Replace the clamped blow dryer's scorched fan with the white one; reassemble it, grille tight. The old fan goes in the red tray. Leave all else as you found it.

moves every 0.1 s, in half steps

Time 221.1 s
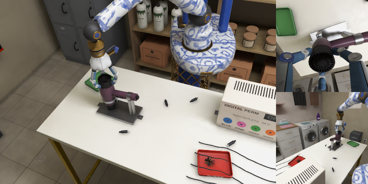C545 R447686455500600500528500404053t500465646i529517646m469518646e512602498

Rt500534483i461478474m541476473
Rt500533484i462479475
Rm540475474
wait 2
R500498500500526500500
R500498500500556500500
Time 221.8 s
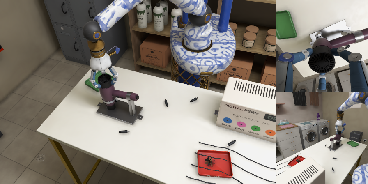C545 R447686455500600500515500401051t500467646i528516646m470518646e512602498

R500498500500582500500
R500498500500596500500
R500500500500590500500
R501500502500570500500
R501498502500540500500m539473474
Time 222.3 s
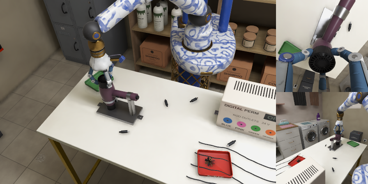C545 R447686455500600500445500416051t500467645i529516646m471519646e514603494

hold
hold
hold
R501500502500528500500
R501500502500558500500i461480476m538472474
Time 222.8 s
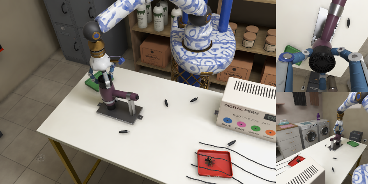C545 R447686454500600500433500426051t500467645i529516646m471519646e515603493

R501500502500584500500
R501500502502598499500
R502500499500594500500i455486475m533468475
R502498495501576502500i451493475m527462475
R500498500501546502500i452501478m523456475
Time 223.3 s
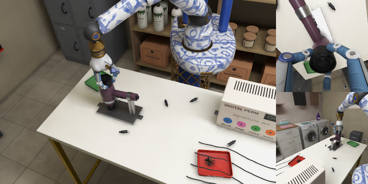C545 R447686455500600500401500488051t500468645i534500644m484532643e517604490

Rt500529486i454507480m519452476
Rt501529487i456512483m516449477
Rt501526489i458516485m513448478
R497496503500510500500t501526489i459518486m512449480
R497498503500530500500t501525489m512449481
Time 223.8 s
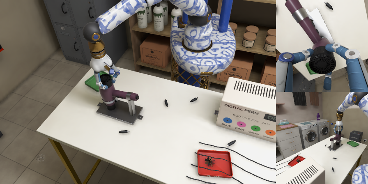C545 R447686454501600500400501494051t500469645i532499643m484533643e517604489

R498498505501550502500t501525490m511450481
R498498505501562502500t501524490i460519487m510449482
R496498508500562500500t501521492i463521489m507450485
R499498509498542501500t501520492i466523491m504452487
Rt501518493i473525494m502455489
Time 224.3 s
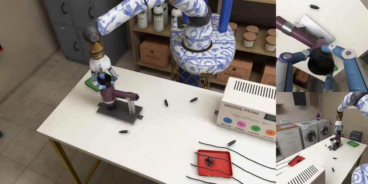C545 R446687453500600500405500531048t500467645i527492641m488534642e518605487

Rt501516495i477527497m498458493
R502498512500510500500t500514496i483514498m502472496
Rt500514496i484514498m501473496
R505498513500508500500t500514496i485514499m500473497
R505498513500496500500t500514496i485515499m499474497
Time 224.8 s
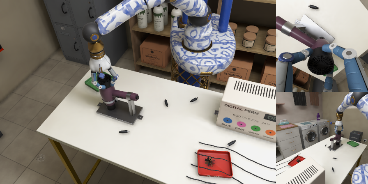C545 R446687453500600499405500531049t500466646i528493641m488533642e518605487

R505498513500484500500t500510497i490509499m501482498
R505498513502488499500t500503499i497502500m501495500
Rt500499500i500498499m501500500
R502498512t500498500i500499500m500500499
Rt500498500i500500499m499501500
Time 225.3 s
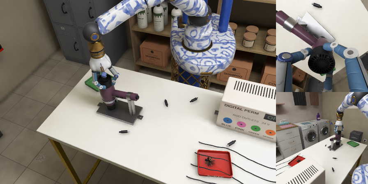C545 R447686454500600500403500524054t500464646i532493642m487534643e518605487

Rt500498500i499501500m498501500
Rt500495500i502505500m492501501
Rt500489500i510517502m481500502
Rt500489501i512527504m476496503
Rt500493501i510532503m481492503
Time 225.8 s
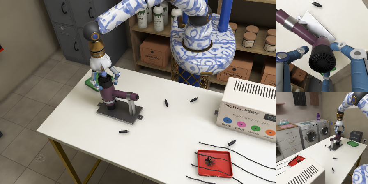C545 R447686455500600500403500524076t500453647i542513645m467532646e518605488

Rt500499500i503517502m490493501
Rt500501500i498506501m496494501
Ri496499501m498496500
hold
Ri498499500
hold
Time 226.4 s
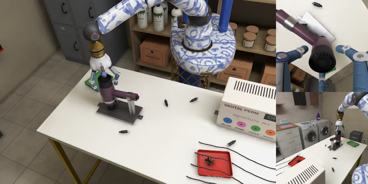C545 R447686455500600500403500524078t500453647i541523647m460524647e518605488

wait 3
R500500500
hold
hold
R500490500500498500500
R500476500500494500500
R501456502500488500500
R503442501500482500500
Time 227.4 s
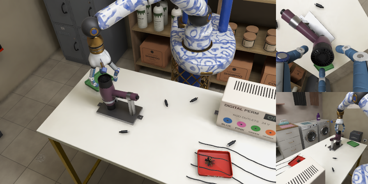C545 R447680455500600500402500518078t500453647i541523647m460524647e518603489

R511436507498474501500
R523440515500468500500
R531448520500466500500
R531458520500468500500
R525468516500476500500
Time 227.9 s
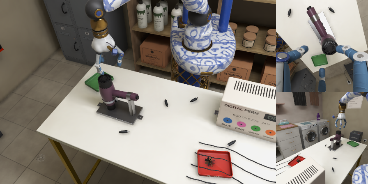C545 R453666459499600499401499489078t500453647i541523647m460524647e524595496

R517478511502484499500
R508490505
hold
hold
hold
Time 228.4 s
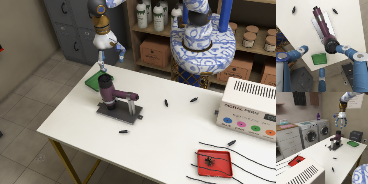C545 R455664460500600500401500485078t500453647i541523647m460524647e526593497

hold
hold
hold
hold
hold
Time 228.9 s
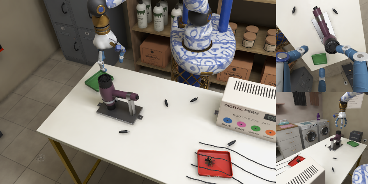C545 R455664460500600500401500485078t500453647i541523647m460524647e526593497

done
